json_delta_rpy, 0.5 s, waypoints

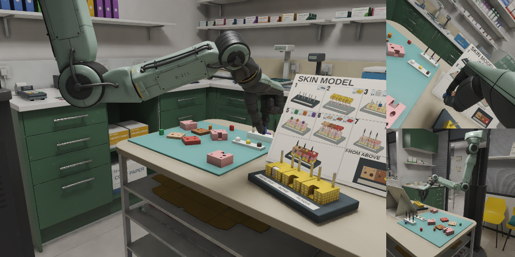R 510 -290 136, 18 -8 -98, 98 -6 18, 1, tips 19 40 148, 22 66 151, 8 54 75, -13 52 67. Base. Camera -218 -681 347, 71 65 -27, 67 -74 1

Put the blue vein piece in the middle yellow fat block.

{"arm": {"position": {"x": -79.4, "y": -115.6, "z": -16.7}, "rotation": {"roll": -1.7, "pitch": -1.8, "yaw": -19.0}, "grip": 0.00, "thumb": {"thumb_x": 2.5, "thumb_y": 12.2, "thumb_z": -3.3}, "index": {"index_x": 1.9, "index_y": -13.1, "index_z": -4.6}, "middle": {"middle_x": 0.0, "middle_y": 0.0, "middle_z": -0.1}, "ring": {"ring_x": 0.0, "ring_y": 0.0, "ring_z": -0.1}}}
